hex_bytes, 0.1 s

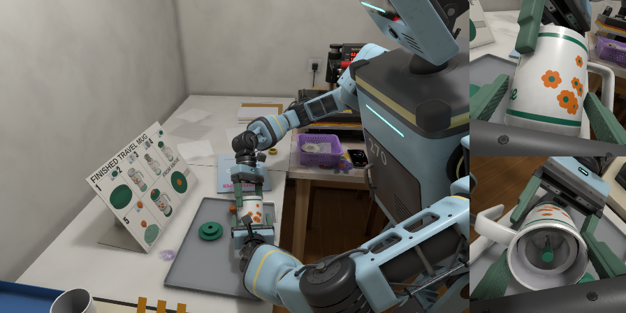R 23 633 777, 4 68 -74, -69 -51 -51, 83. L 24 661 740, -3 16 99, 100 1 3, 94. Base. Camera 755, -2 51 86, 100 4 0

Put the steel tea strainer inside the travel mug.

8238297EF86979C80556E8008008008017F57FD249800800800
